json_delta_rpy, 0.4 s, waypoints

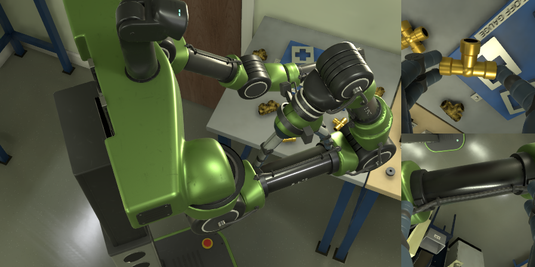R 272 -207 1579, 0 0 -100, 100 0 0, 126, tips 0 -75 146, 12 74 147, -12 74 147. L 697 260 977, 0 -2 -100, 3 100 -2, 59, tips 0 38 145, 12 -37 147, -12 -38 147. Base. Camera -28 -664 2531, 13 50 -85, 94 -33 -5

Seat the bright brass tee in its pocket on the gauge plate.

{"right": {"position": {"x": -1.7, "y": 0.3, "z": 0.4}, "rotation": {"roll": 0.0, "pitch": -0.1, "yaw": 0.0}}, "left": {"position": {"x": 40.2, "y": 21.1, "z": 1.8}, "rotation": {"roll": 0.3, "pitch": -0.8, "yaw": -36.8}, "grip": 0.35, "thumb": {"thumb_x": 0.0, "thumb_y": -13.6, "thumb_z": -2.0}, "index": {"index_x": 0.0, "index_y": 10.9, "index_z": -1.3}, "middle": {"middle_x": 0.0, "middle_y": 10.5, "middle_z": -1.3}}, "base": {"forward": 0.2, "left": 0.0, "turn_left": 0.0}}
